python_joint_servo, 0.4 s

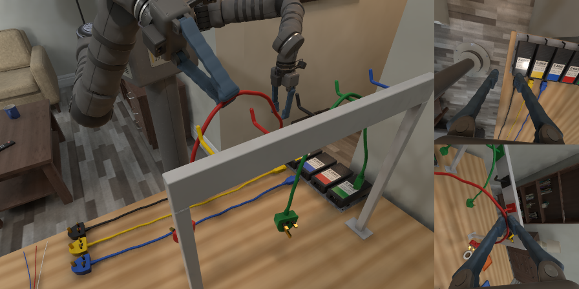R joints 73 31 -21 88 74 -116 -21, 742 -332 481, 83 3 -56, 55 -23 80, 5. L joints 100 36 -106 98 126 -95 162, 541 160 156, 0 -1 -100, 96 -28 0, 40. Camera 995 -589 659, -59 54 -60, 70 71 -5
right.servo_j([1.281, 0.536, -0.364, 1.537, 1.299, -2.020, -0.369])
right.gripper.move(0.005)
left.servo_j([1.746, 0.623, -1.842, 1.706, 2.191, -1.653, 2.834])
left.gripper.move(0.040)

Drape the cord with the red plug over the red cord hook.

right.servo_j([1.318, 0.499, -0.381, 1.340, 1.175, -1.827, -0.555])
right.gripper.move(0.000)
